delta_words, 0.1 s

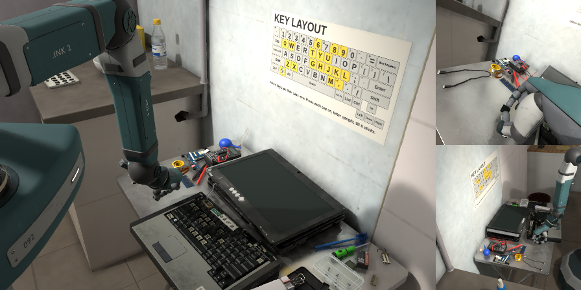R -155 670 840, -21 95 22, 66 -2 75, 6, tips 18 30 107, 18 58 108, 6 44 68. Base. Camera 695, 0 51 86, 100 0 0

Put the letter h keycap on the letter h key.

R right 1 up 7 near 5 ccw 3 tipright 3 close 1t499500499i500498499m500500500 B500500500
